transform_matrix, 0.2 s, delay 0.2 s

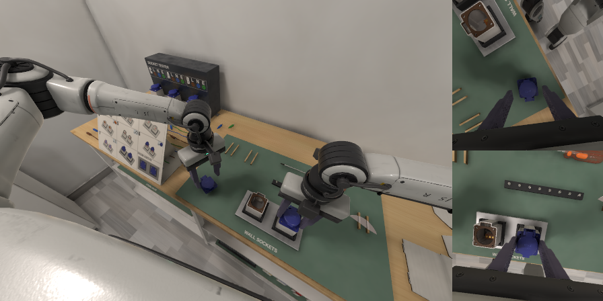R 351 -110 88, 0 0 -100, -20 -98 0, 54. L 402 178 86, 0 0 -100, -83 56 0, 72. Base. Camera 146 24 547, 64 21 -74, 31 -95 0
right matrix: 0.979 -0.204 0.003 0.351 -0.204 -0.979 -0.002 -0.110 0.003 0.001 -1.000 0.088; gripper: 0.054
left matrix: -0.557 -0.830 -0.003 0.402 -0.830 0.557 0.001 0.178 0.001 0.003 -1.000 0.086; gripper: 0.072
base: 0.000 0.000 0.000

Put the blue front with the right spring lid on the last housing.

right matrix: 0.979 -0.205 -0.003 0.350 -0.205 -0.979 0.000 -0.109 -0.003 0.001 -1.000 0.095; gripper: 0.066
left matrix: -0.557 -0.830 -0.003 0.402 -0.830 0.557 0.001 0.179 0.001 0.003 -1.000 0.086
